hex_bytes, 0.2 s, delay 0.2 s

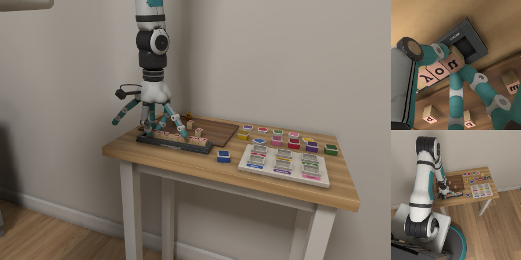R -113 288 754, 0 100 2, 32 -2 95, 18, tips 0 -27 147, 112 -36 129, 6 10 147, -7 10 147, -112 -36 129. Base. Camera 328, 2 36 93, 100 -4 0

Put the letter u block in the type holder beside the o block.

7F98007FF800800800FB5800800800800800800800800800800800800800800800800800800
